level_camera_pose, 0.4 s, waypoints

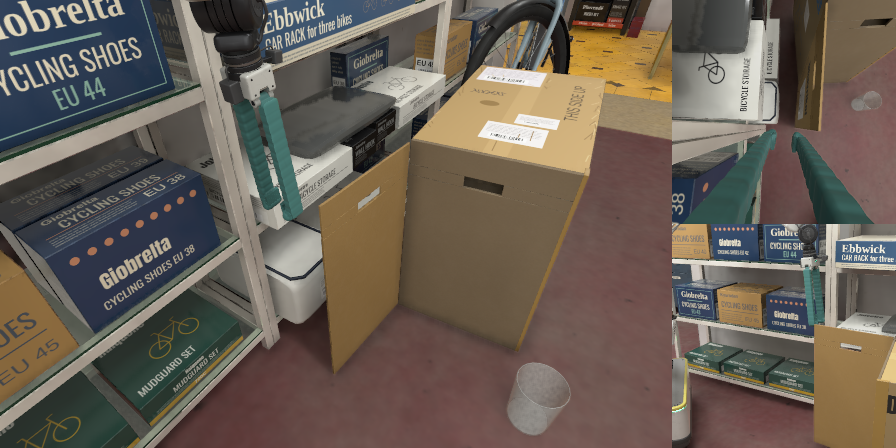R -146 504 730, 6 99 10, 76 2 -65, 41. Camera 1164, -3 62 79, 100 4 0
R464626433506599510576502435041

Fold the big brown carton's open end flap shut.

R478637447509599514585500447001
